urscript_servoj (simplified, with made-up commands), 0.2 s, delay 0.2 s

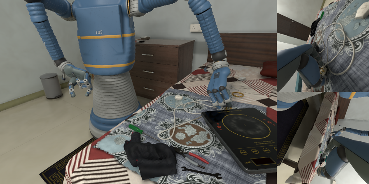R joints 105 -9 4 121 -47 76 -91, 536 -5 122, 83 31 -47, -39 92 -7, 33, tips 27 34 198, 27 116 200, 11 70 120, -19 65 107. L joints 104 46 -33 85 -67 55 -16, 469 860 33, 24 46 -85, -82 57 7, 36, tips 26 -32 198, 27 -118 200, 11 -70 120, -18 -65 107. Torso joints 149. Camera 1341 551 518, -89 -20 -41, -19 98 -6
right: servoj([1.8291, -0.1582, 0.0706, 2.1205, -0.8204, 1.3187, -1.5839])
right: rq_move(199)
right: set_thumb([0.027, 0.034, 0.198])
right: set_index([0.027, 0.116, 0.200])
right: set_middle([0.011, 0.070, 0.120])
right: set_ring([-0.019, 0.065, 0.107])
left: servoj([1.8201, 0.7942, -0.5797, 1.4916, -1.1611, 0.9598, -0.2847])
left: rq_move(195)
left: set_thumb([0.026, -0.032, 0.198])
left: set_index([0.027, -0.118, 0.200])
left: set_middle([0.011, -0.070, 0.120])
left: set_ring([-0.018, -0.065, 0.107])
set_torso([0.149])

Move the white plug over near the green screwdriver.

right: set_index([0.027, 0.116, 0.199])
left: servoj([1.8115, 0.7977, -0.5719, 1.4838, -1.1569, 0.9595, -0.2881])
left: rq_move(201)
left: set_thumb([0.026, -0.037, 0.198])
left: set_index([0.027, -0.115, 0.200])
